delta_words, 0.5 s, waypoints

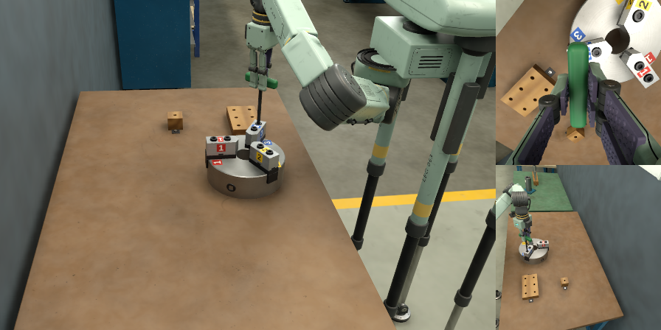R 59 486 1110, 0 100 0, -55 0 -84, 17. Base. Camera 1544, 3 55 83, 100 -5 0

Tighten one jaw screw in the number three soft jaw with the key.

R right 0 cw 8 close 17 B500500500
